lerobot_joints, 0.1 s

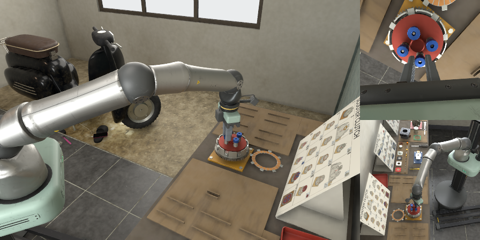R joints 18 67 43 58 -43 68 -148, 723 17 884, 0 0 -100, -18 -98 0, 19. Torso joints 542. Base. Camera 289 -691 1506, 28 78 -56, 94 -35 -3
{"j1.pos": 17.7, "j2.pos": 67.3, "j3.pos": 43.5, "j4.pos": 58.4, "j5.pos": -43.0, "j6.pos": 68.5, "j7.pos": -148.1, "grip.pos": 17, "t1.pos": 542.2, "forward.pos": 0.0, "left.pos": 0.0, "turn_left.pos": 0.0}

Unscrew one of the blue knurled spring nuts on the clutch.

{"j1.pos": 17.7, "j2.pos": 67.3, "j3.pos": 43.5, "j4.pos": 58.4, "j5.pos": -43.0, "j6.pos": 68.5, "j7.pos": -148.0, "grip.pos": 31, "t1.pos": 542.2, "forward.pos": 0.0, "left.pos": 0.0, "turn_left.pos": 0.0}
